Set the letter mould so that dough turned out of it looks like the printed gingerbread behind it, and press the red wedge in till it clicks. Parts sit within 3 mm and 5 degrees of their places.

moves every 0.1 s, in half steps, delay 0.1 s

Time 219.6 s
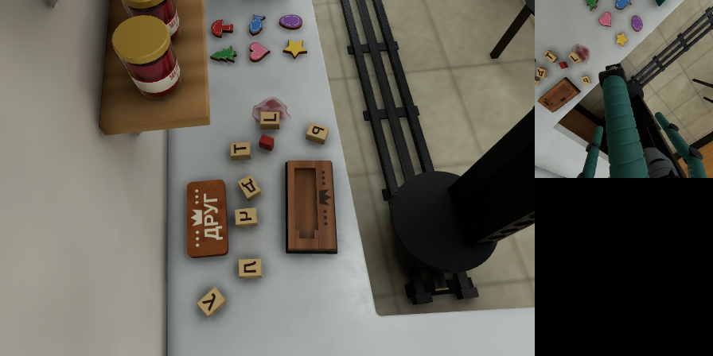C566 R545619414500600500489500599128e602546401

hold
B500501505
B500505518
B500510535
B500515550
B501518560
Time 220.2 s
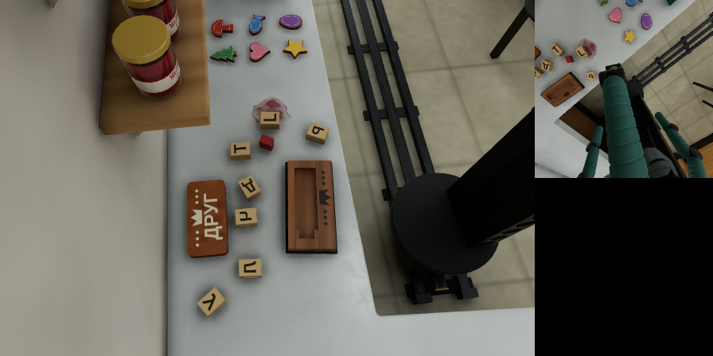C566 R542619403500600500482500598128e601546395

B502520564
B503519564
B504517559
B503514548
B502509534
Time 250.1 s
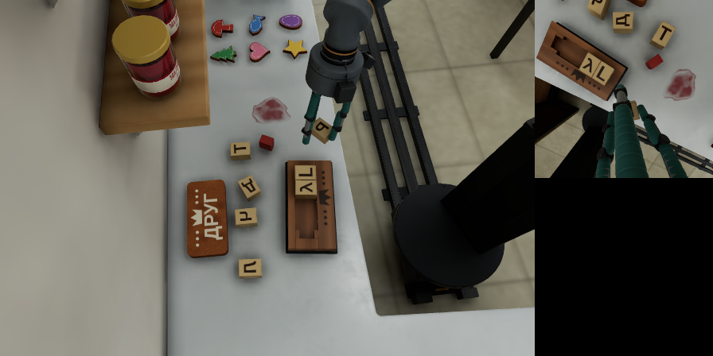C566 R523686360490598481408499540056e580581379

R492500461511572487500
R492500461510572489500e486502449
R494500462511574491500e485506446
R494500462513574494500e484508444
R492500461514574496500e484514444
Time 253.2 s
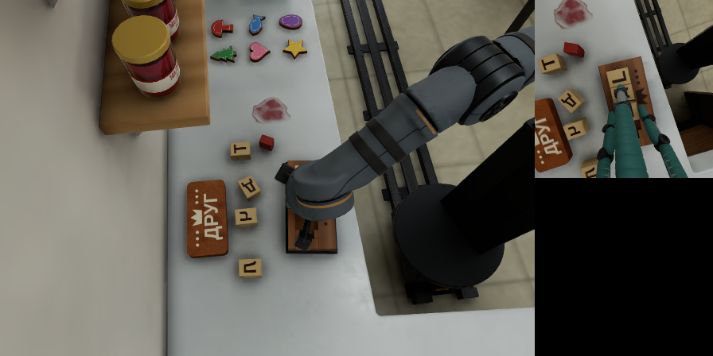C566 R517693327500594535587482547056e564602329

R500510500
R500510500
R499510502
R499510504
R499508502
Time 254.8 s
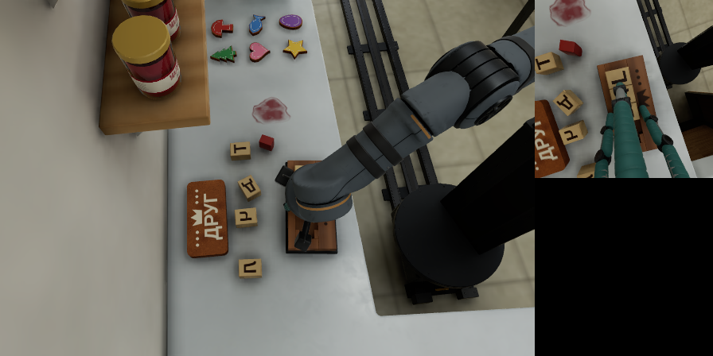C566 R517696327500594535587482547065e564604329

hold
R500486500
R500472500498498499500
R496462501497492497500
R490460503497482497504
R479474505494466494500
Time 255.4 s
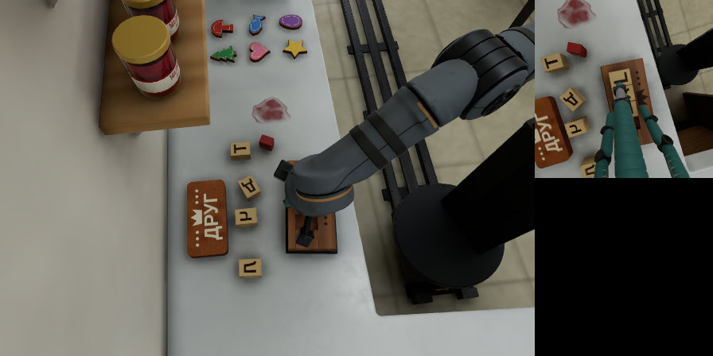C566 R516689327499594533583482553065e565598330

R470490507491452490500
R463502508489442490500
R459508507487436489500
R461510508488434492500
R460508505489434494500
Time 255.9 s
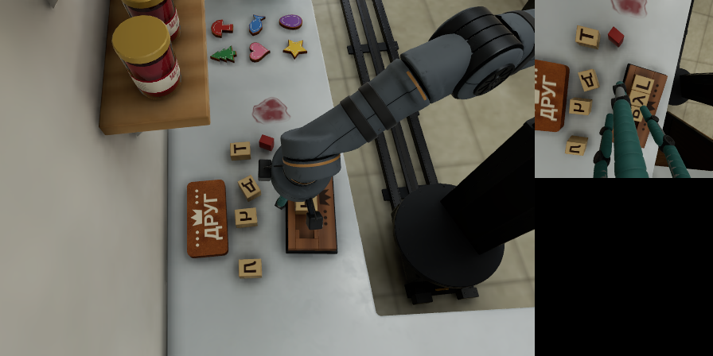C566 R507689329494597522546483587069e562596335

R459508507491434497500e490510528
R459510507490432499500e491514533
R461510510491432501500
R459508509492432504500
R459508507494434504500
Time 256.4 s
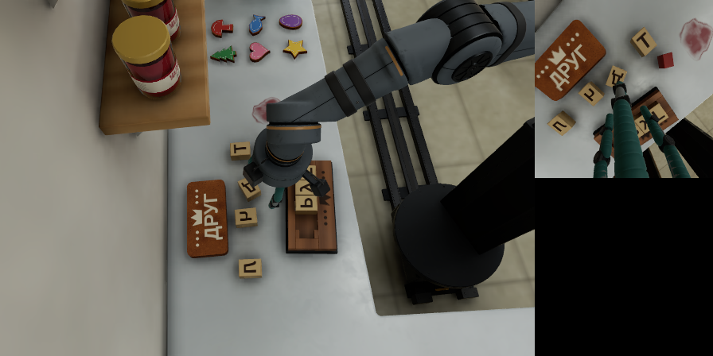C566 R497691331487599508484490598069e559599343

R459508507495434507500
R460510505495432509500
R461508508497434509500
R464506507498440512500
R469506504498448512500
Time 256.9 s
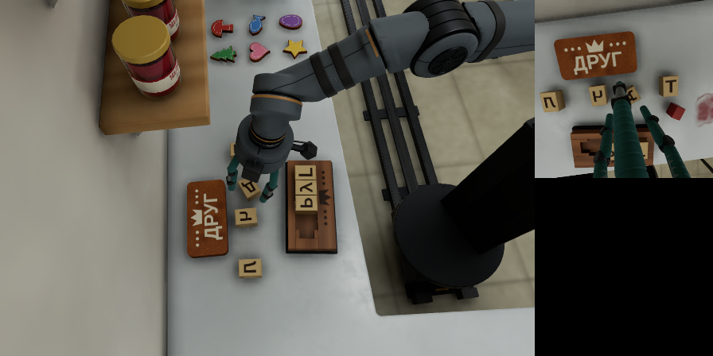C566 R485694333479598492426490567069e556604351

R479504505499464508500
R489504502501480504500
hold
R498500499
hold
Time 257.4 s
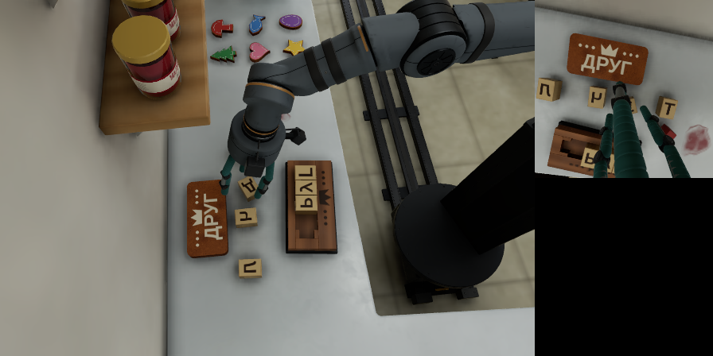C566 R482695334478597488416487553069e555607352

hold
hold
R500506500500498500500
R499512497
R496518499500496500500
R496520499
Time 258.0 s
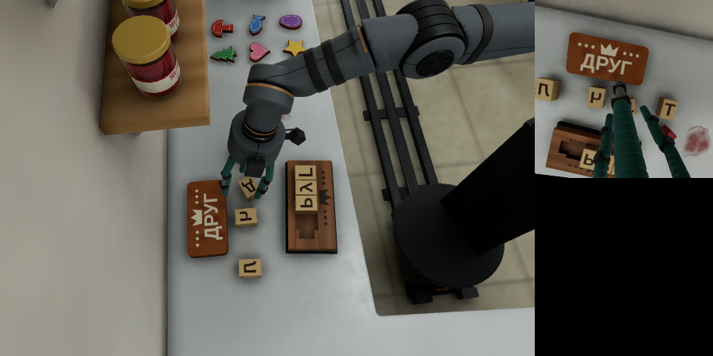C566 R482696334478597488415487552069e554608352

R498520499
R500520500
R497514501499498502500
R498510499499498502475
hold
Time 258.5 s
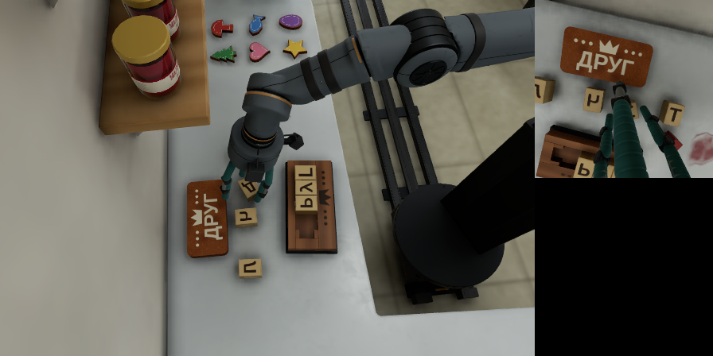C566 R481701334477597487414487550069e554612352

R501502498
R500502500
hold
hold
hold
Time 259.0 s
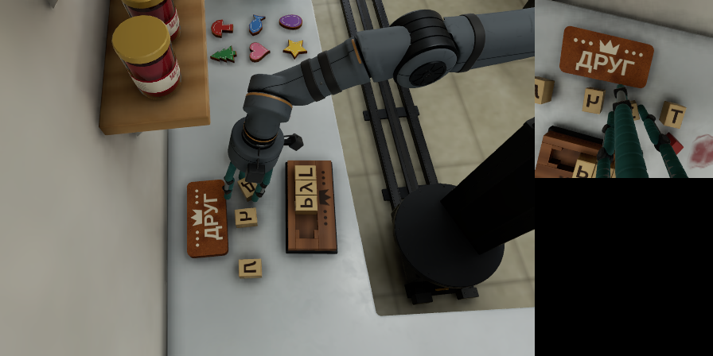C566 R481702334477596487414487550056e554612352

hold
R500486500
R500468500e504486506
R503450499501498498500e506472502
R510440495501492498500e508460503
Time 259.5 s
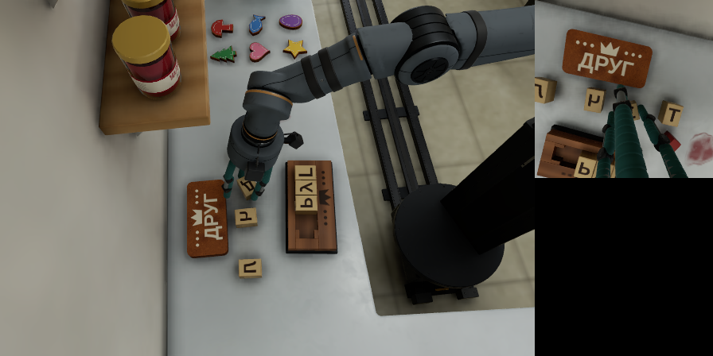C566 R481697334477596487414487550056e554609353

R527448482501478498500e513454505
R545462469501464496500
R564480457503448497500
R578490447503436497500
R586498441501432496500
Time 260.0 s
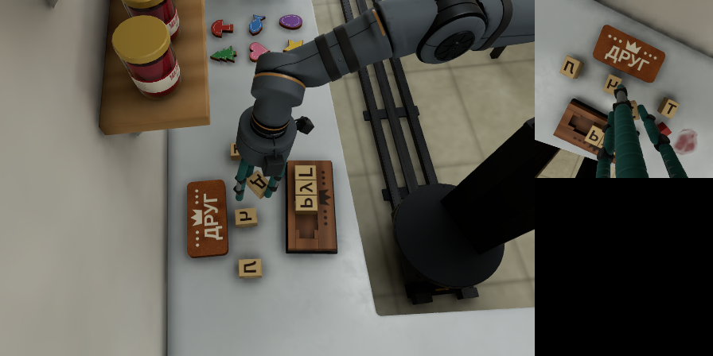C566 R490687327482597483404487525056e559599353

R584500440497430497500
R581504443496432499500
R572508451496438501500
R555516462496452501500
R536524475496470499500
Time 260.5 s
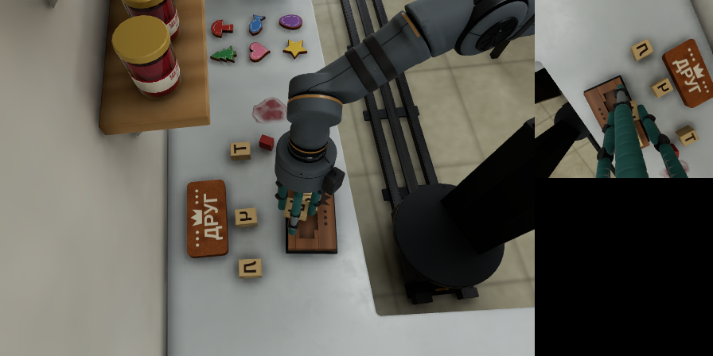C566 R514687311496597475410486460056e567592349

R517524487498486499500
R506518496498494499500
hold
hold
hold
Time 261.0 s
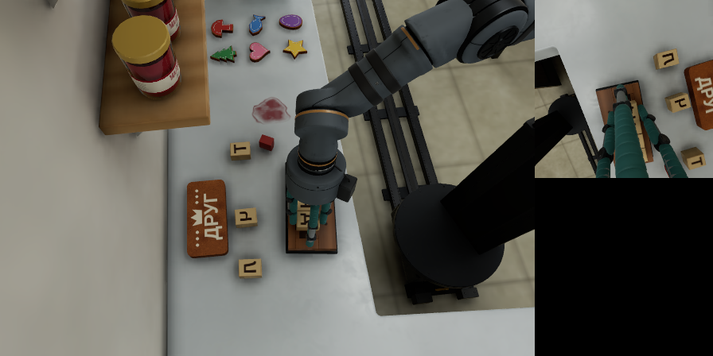C566 R517692309500596473414486451056e567595349

hold
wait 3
R499502502
R497504508503500499500
R497504509
R498506506
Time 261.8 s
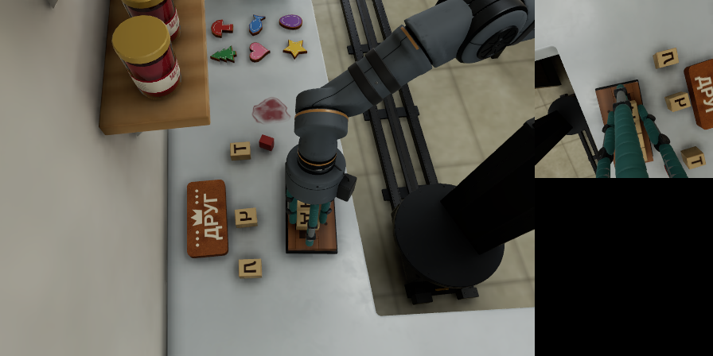C566 R517692310500596474414487451056e566595349

R502508501
R500510500
R500510500
R500510500
R500510500e500510500
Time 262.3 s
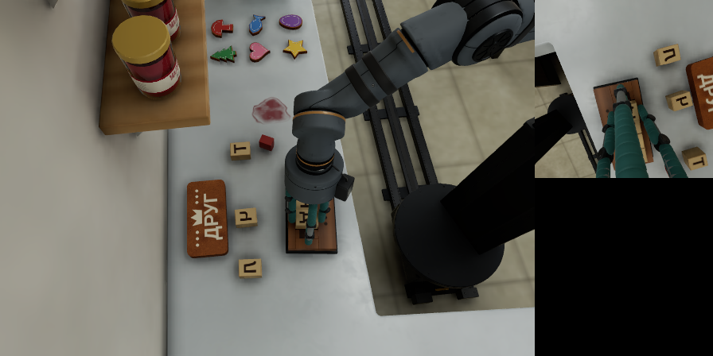C566 R517694310500596474414487451056e566596349

R499510502e499512502
R499510502e501508503
Re501506503
hold
hold
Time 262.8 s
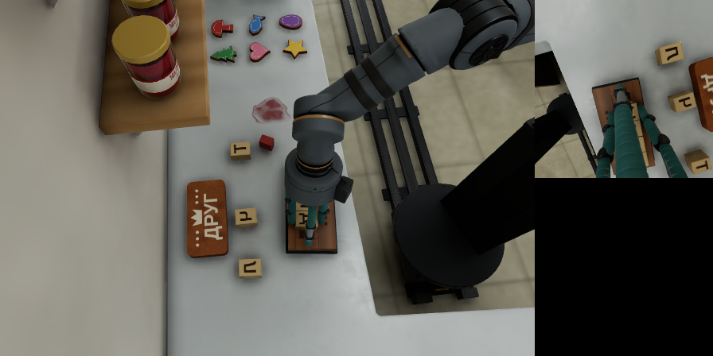C566 R517697310500597474414487451056e566599349

R500502500
R500502500502500501510
R500500500502500501509
R500500500500500500500
hold
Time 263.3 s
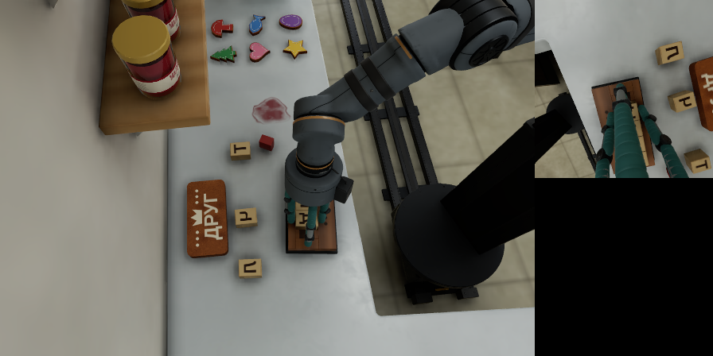C566 R517697310500597474414487451063e566599349

hold
hold
R500484500
R500468500
R498452506500502500500
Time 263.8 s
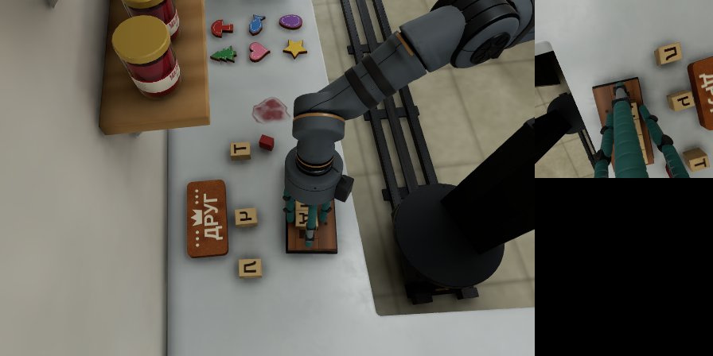C566 R517693311500597474414487451065e566596350

R494448517503504499484
R481464542505510498500
R469486565508514496500
R458506585508518496500
R452516596510522497500
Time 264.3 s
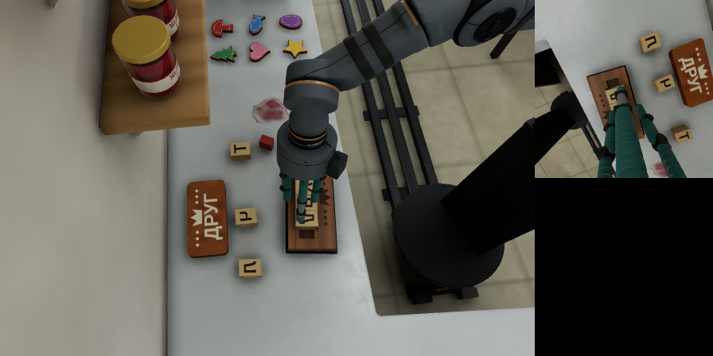C566 R510686324499598479409491460049e564592355

R453520600511522498500
R453520600511522500500
R451520597511524500500e476542532
R452520596511522500500
R461522582508518501500
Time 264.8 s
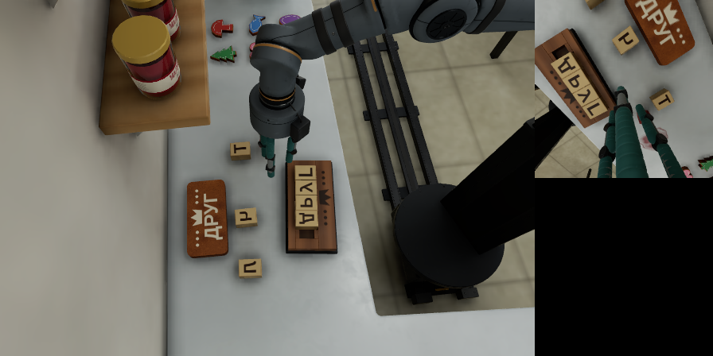C566 R499691349498599487403495478049e557599362

R468524563508514503500
R480520540506510502500
R490512516
R494506504
R497502501502500501500
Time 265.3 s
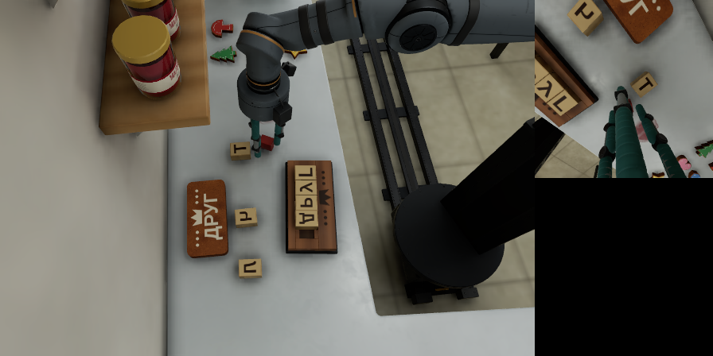C566 R493696361497600491401496487049e553609366

hold
R500500500
hold
hold
R500506500
R502512501
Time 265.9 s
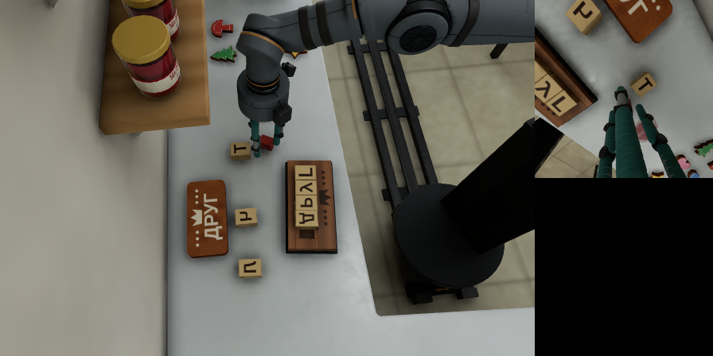C566 R493696361497600492401496487049e553610366

R502516501
R502520501
R501520498
R501518498
R500514500
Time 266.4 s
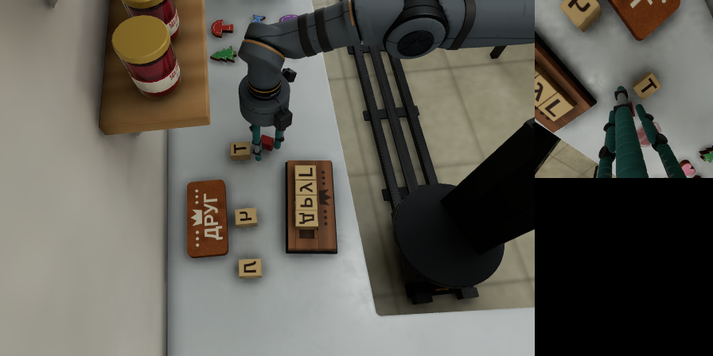C566 R494701361497600492401496487049e553612366

R499510502500500500475
hold
R500504500
hold
hold
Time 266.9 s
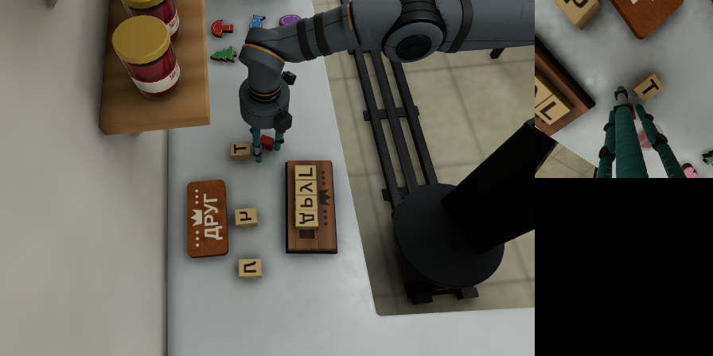C566 R494703361497600492401496487049e553614366

hold
hold
hold
hold
R500486500
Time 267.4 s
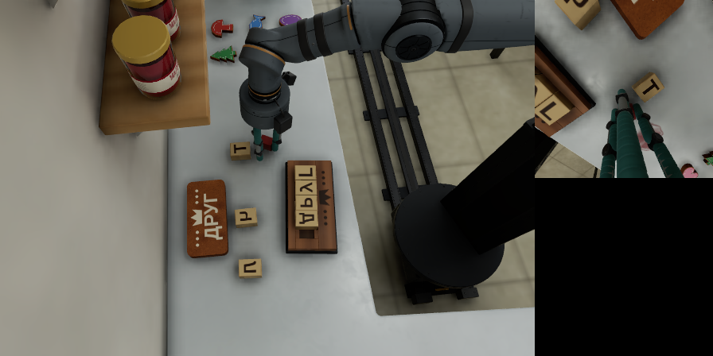C566 R494703361497600492401496487036e553614366

R500470500
R501454498
R505444491
R510448476500496500500
R519460458501490498500e514462484
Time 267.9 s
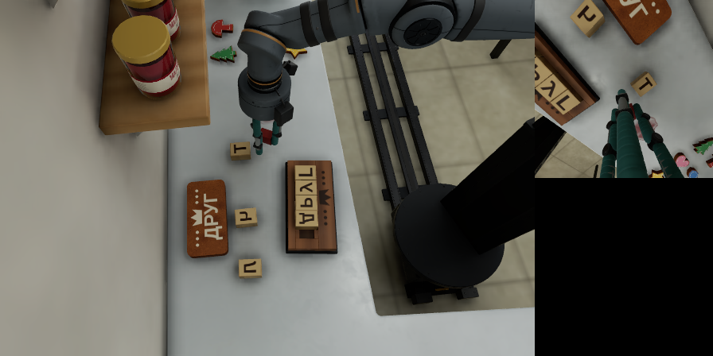C566 R494691359496600492401495486036e554603365

R529476434501486498500e514468471
R535490417499484497500e519472464
R537498407498484499500
R537500405500482500500
R538500407500482500500
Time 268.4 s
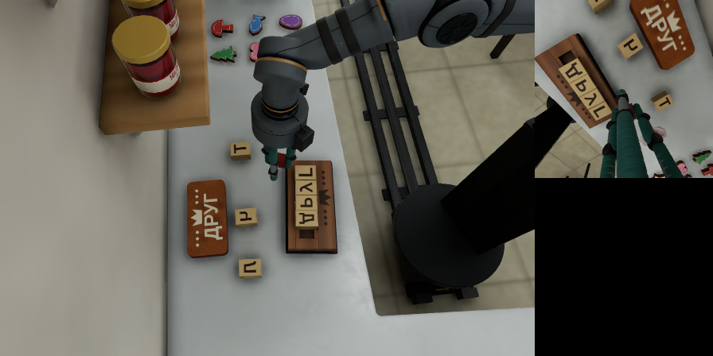C566 R502688339498600492404495473036e558597358

R539498406498482499500
R539500406498482499500
R537500405498482499500e516502448
R535504413498484499500
R531510422498486499500
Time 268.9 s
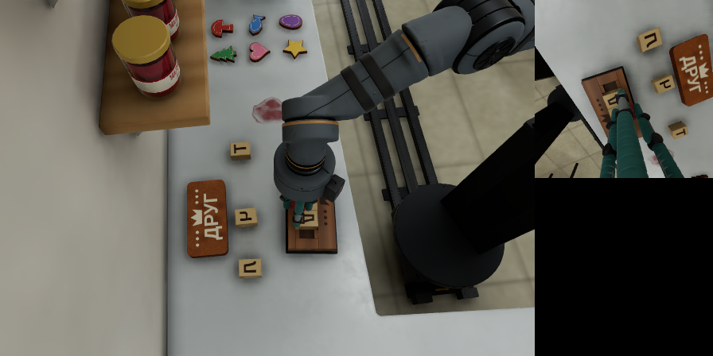C566 R513688311499600491410495456036e564594341

R522518444500490500500
R514524465500492500500
R506520483
R502514494
hold
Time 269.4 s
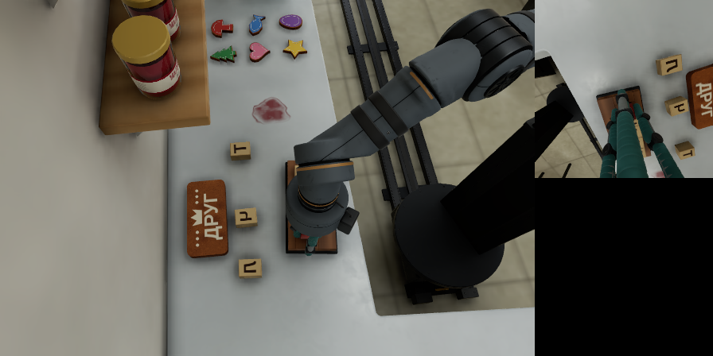C566 R517693302500600491413495450036e565597335

R499502502
hold
hold
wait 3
R499500502501500496500
R498502506501502490500
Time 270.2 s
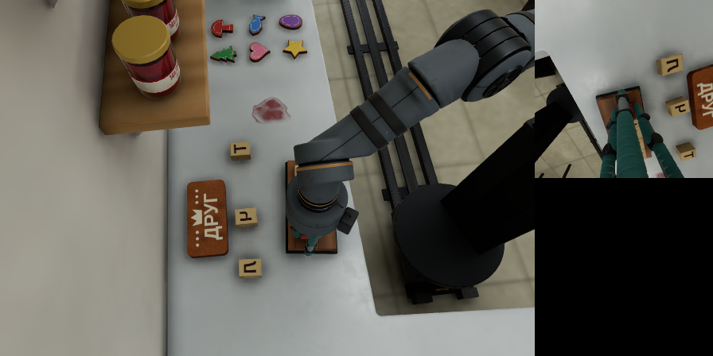C566 R517693302500600491413496450036e564597335

R497506508501502485500
R498508506501502485500
R497508503500500489500
R497506501
R498504499
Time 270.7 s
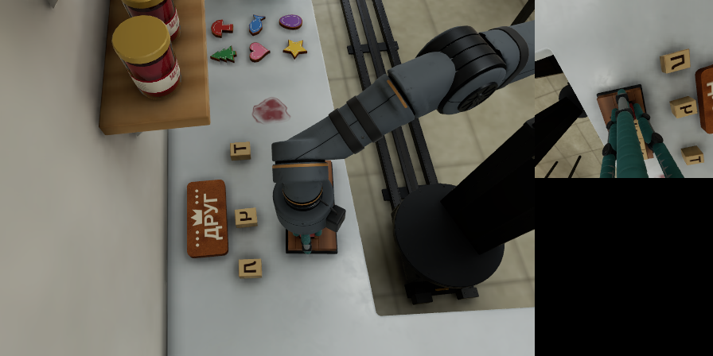C566 R516695304512599491413506451036e559603333

R498502499501500504500
R498502499500500506500
R499502502500500511500
R501504503500500517500
R502504501499500515500
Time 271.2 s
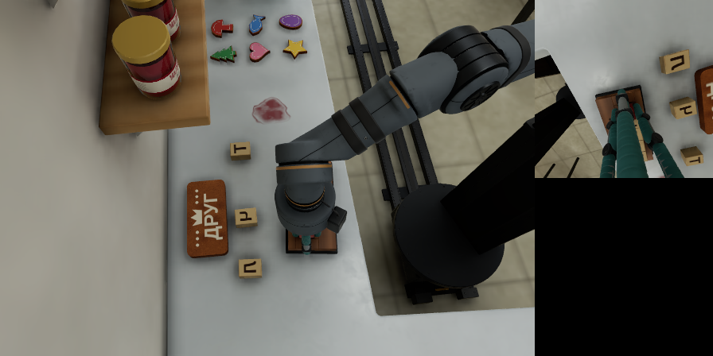C566 R516696303505599491413500451036e563599334

R502504501499500508500
R500508500499500502500
R500508500
R500504500
hold
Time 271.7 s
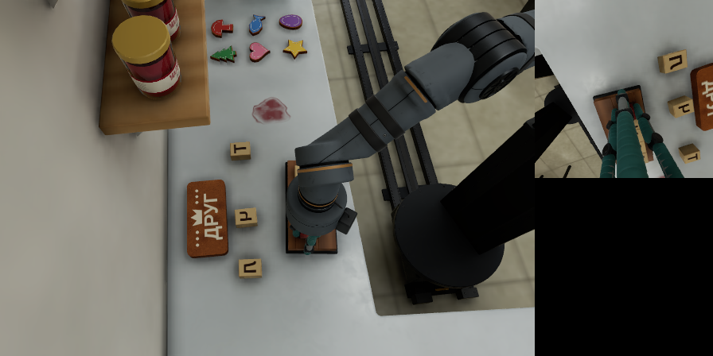C566 R517697304499600491413495451036e565599335

R500500500
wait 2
R500504500
R500508500
R500508500
R500512500
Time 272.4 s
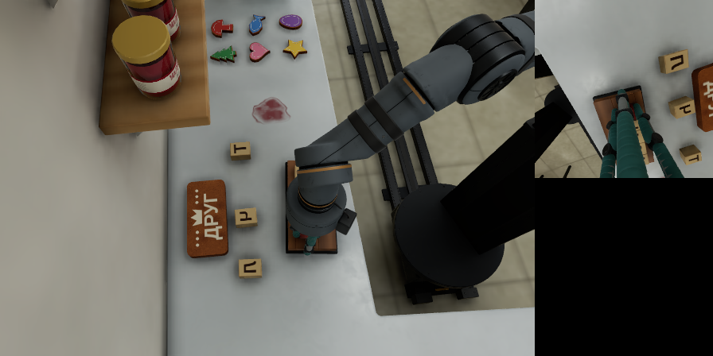C566 R517698304499600491413495451036e565599335

R500514500
R500516500
R500518500
hold
R500518500
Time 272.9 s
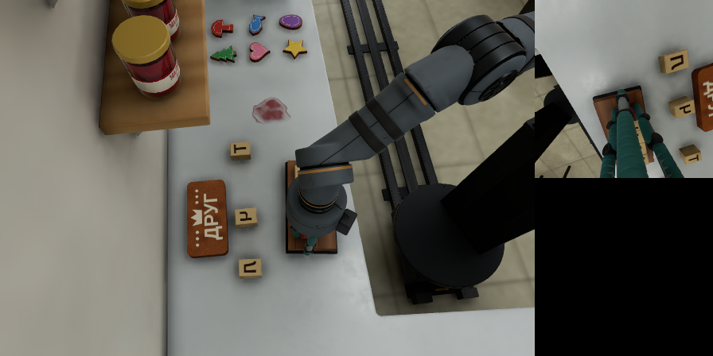C566 R517698304500600492413496451036e564600335

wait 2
R500520500
hold
R500522500
R500524500
hold
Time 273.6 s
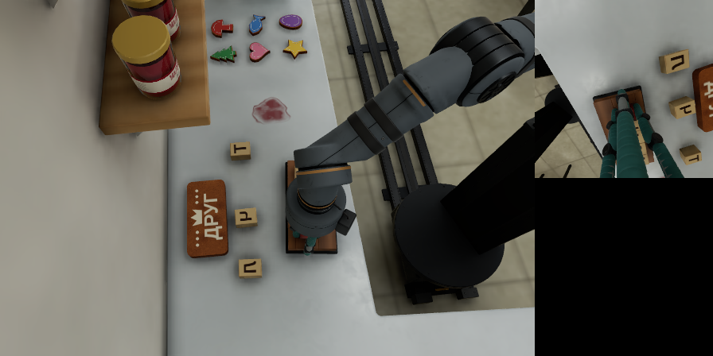C566 R517698304500600492413495451036e564600335

hold
R500526500
R500528500
R500530500
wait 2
R500516500497500501510
R500504500497500501509
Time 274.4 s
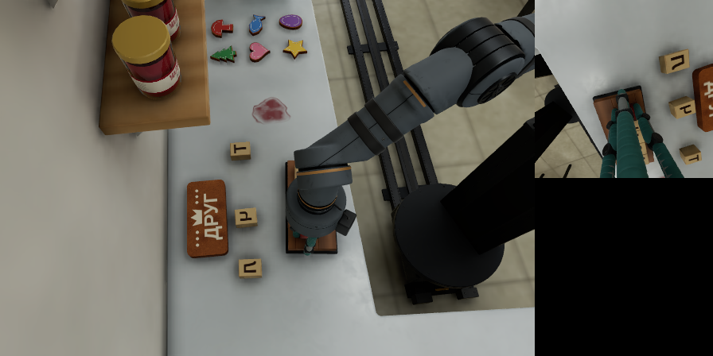C566 R517698304500600492413496451036e564600335

R500500500
hold
hold
R502502501500500500500
hold
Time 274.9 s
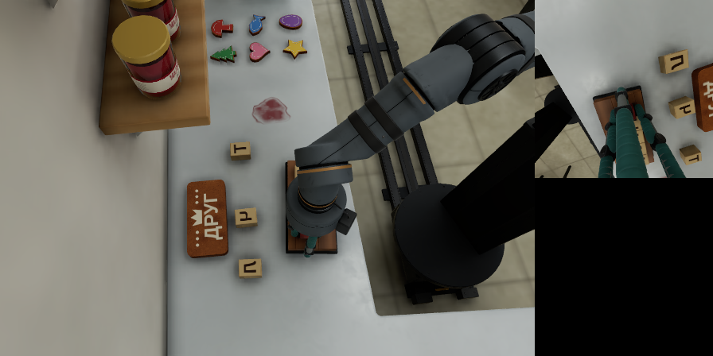C566 R517698304499600491413495451045e565599335

R500502500
hold
hold
R500496500
R500492500500500500479
hold
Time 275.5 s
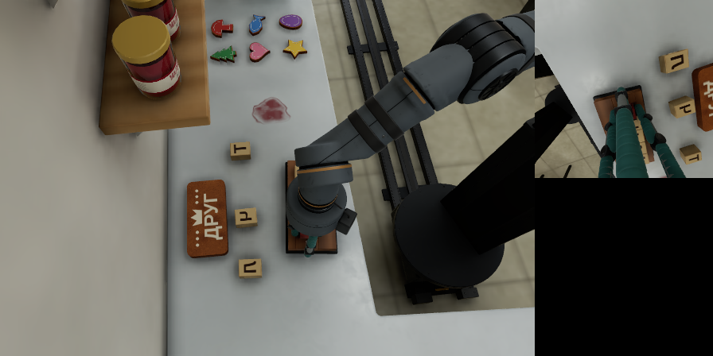C566 R517697304499600491413495451045e565599335

hold
hold
hold
hold
hold
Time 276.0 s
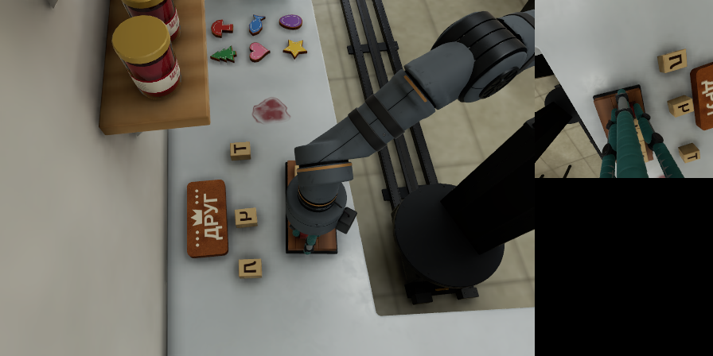C566 R517697304499600491413495451036e565598335

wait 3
R501498498
R501496498
R500494500
hold
hold
R500496500500500500510
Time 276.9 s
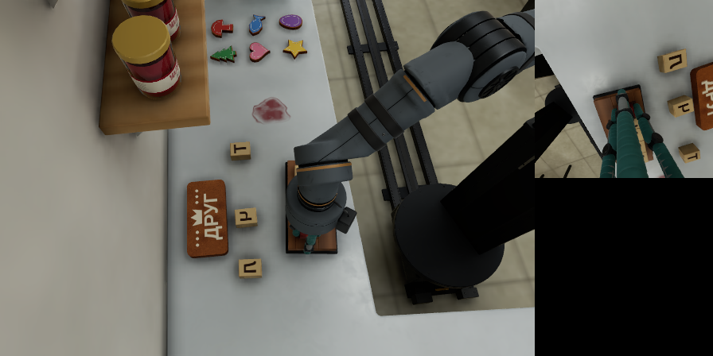C566 R517697304499600491413495451036e565598336

R500500500500500500509
hold
hold
hold
hold
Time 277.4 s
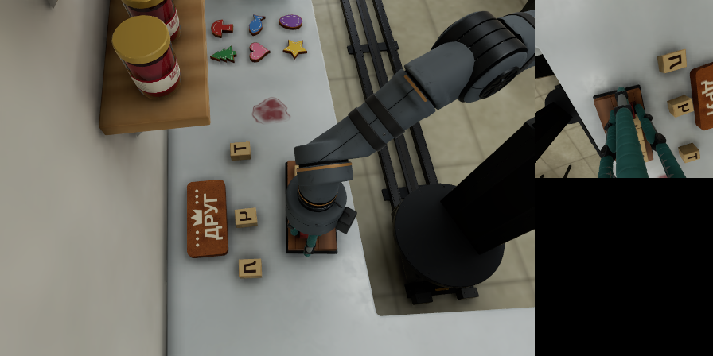C566 R516697304499600491413495451045e565598335

hold
hold
hold
R500488500
R502472501
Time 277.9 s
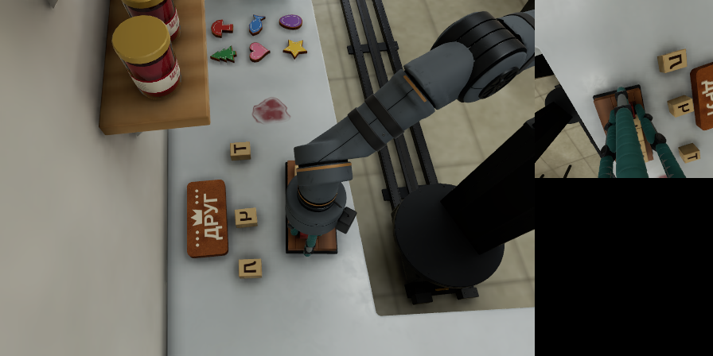C566 R517697304499600491413495451045e565598335

R509452505e513472511
R519438513502500501540
R528428524503500499540
R538426530505500498540
R540432531505500498540
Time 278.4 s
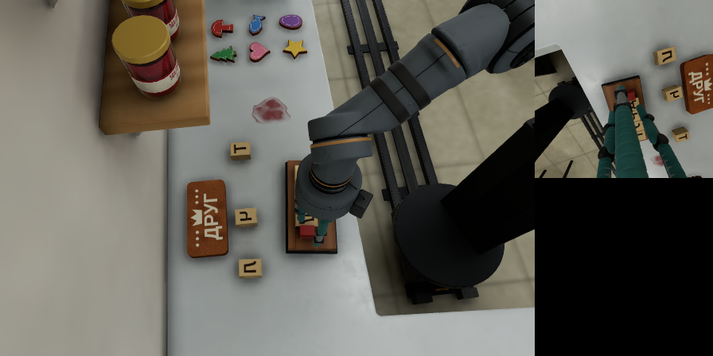C566 R522679308499600493413496451060e571584340

R537442528505500498540
R526460522
R515478512
hold
hold
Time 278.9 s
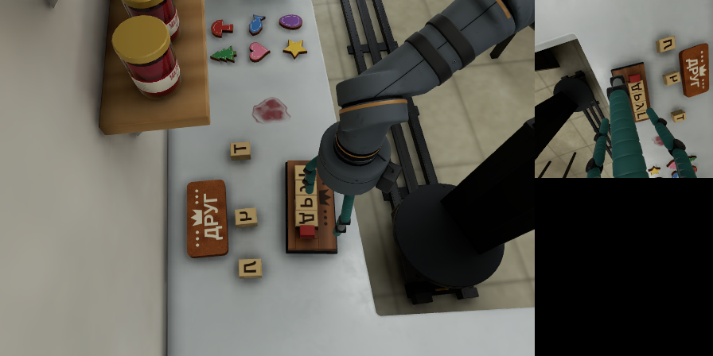C566 R528669313500600495413497451100e577576344

R501500498
hold
hold
hold
hold
